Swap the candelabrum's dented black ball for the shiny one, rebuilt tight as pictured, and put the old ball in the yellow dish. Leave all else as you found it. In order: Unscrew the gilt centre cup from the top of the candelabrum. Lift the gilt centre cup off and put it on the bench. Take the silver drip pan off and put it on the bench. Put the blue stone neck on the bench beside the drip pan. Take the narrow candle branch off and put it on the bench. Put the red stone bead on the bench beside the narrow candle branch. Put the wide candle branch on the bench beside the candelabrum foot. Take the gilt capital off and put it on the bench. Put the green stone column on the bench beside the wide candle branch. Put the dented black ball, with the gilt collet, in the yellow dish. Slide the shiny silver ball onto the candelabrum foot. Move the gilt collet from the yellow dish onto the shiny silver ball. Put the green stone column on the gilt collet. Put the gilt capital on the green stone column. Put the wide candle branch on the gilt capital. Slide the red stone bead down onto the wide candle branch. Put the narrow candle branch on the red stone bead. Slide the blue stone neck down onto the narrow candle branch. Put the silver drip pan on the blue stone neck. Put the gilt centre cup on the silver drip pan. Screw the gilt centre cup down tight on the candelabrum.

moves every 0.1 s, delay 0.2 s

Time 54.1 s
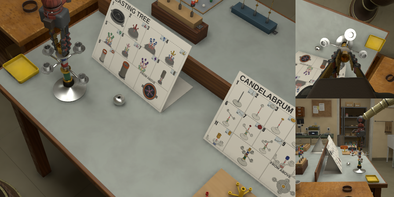C551 R420780539500600500402500522026e340659496

R499498500501442499500
R499498500500443499500
R499498500500443499500
R499498500501442499500
R499498500501442500500
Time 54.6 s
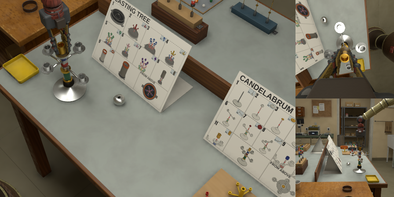C551 R420780539500600499431499428026e340659496

R499498500501442500500
R499498500501442499500
R499498500501442499500
R499498500501443500500
R499498500500443500500
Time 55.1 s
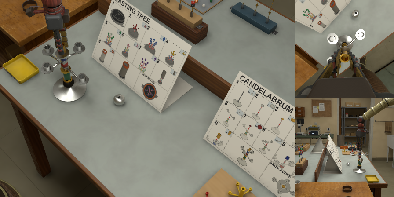C551 R420780539500600500528499404026e340659496

R499498500500442500500
R499498499500442500500
R499498499500442499500
R499498499501442499500
R499498499500442499500
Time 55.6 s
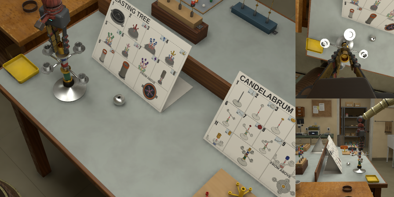C551 R420779539500600499597500474026e340659496

R499498499500443499500
R499498499500443499500
R499498499500442499500
R499498499500442499500
R499498499500442499500
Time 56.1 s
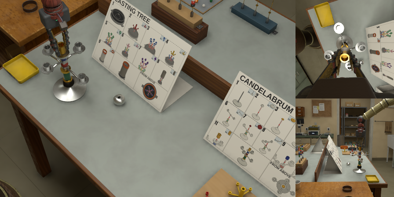C551 R420779539500600500572500570026e340659495

R499498499501442499500
R499498499501442499500
R499498499501455499500
R499499499500477500500
Re507496503
